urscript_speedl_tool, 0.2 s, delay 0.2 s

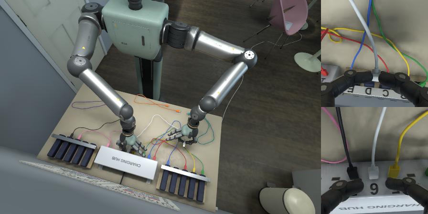R -152 908 180, -8 90 -42, 98 -1 -21, 29, tips 0 -24 129, 23 101 131, 0 22 130, -23 103 129. L 181 871 217, -16 90 -41, 97 6 -25, 7, tips 0 15 129, 23 -96 134, 0 -10 131, -23 -103 129. Base. Camera 966, 4 89 46, 100 -5 0

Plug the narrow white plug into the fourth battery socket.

speedl(in_tool([0.036, -0.217, -0.124, -0.12, 0.10, -0.24]), a=5) # right
rq_move(203) # right
set_thumb([0.000, 0.000, 0.000]) # right
set_index([0.000, 0.000, 0.000]) # right
set_middle([0.000, 0.000, 0.000]) # right
set_ring([0.000, -0.005, -0.001]) # right
speedl(in_tool([-0.049, -0.011, 0.061, 0.03, 0.00, 0.03]), a=5) # left
rq_move(255) # left
set_thumb([0.000, 0.000, 0.000]) # left
set_index([0.000, 0.000, 0.000]) # left
set_middle([0.000, 0.000, 0.000]) # left
set_ring([0.000, 0.000, 0.000]) # left
set_base([0.000, 0.000, 0.00])
